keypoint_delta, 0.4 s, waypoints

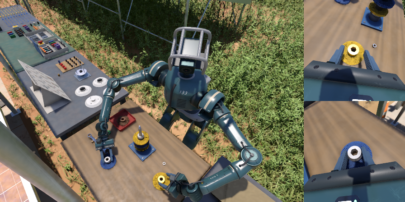R -297 1028 494, 18 64 -74, -97 -1 -24, 41. L 51 988 356, -59 63 50, 64 1 77, 58. Base. Camera 1836, -1 72 70, 100 2 0

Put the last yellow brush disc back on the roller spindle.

R501493492491500497511500502 L500500500500500500500500500 B500500500
